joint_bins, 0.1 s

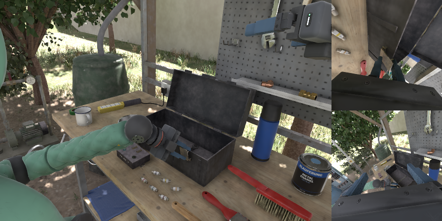R joints 29 68 49 140 -81 89 39, 393 -451 553, 89 39 -23, 35 -92 -18, 110. L joints 59 10 -68 117 -135 69 -48, 597 -308 123, 29 -74 -61, 47 -44 76, 26. Torso joints 656. Camera -60 -255 602, 90 3 -43, 4 -100 2

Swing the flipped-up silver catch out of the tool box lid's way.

128 128 128 128 128 128 128 255 125 129 128 130 122 123 128 60 128
